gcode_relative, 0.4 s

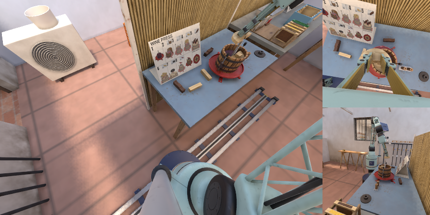R 859 170 1086, 12 35 -93, 93 -36 -2, 32. Base. Head 31 64. Camera 33 242 1445, 38 23 -90, 51 -86 0

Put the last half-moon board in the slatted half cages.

G91 G1 X56.9 Y7.7 Z-56.8 A-0.2 B0.2 C-1.3 S21.0
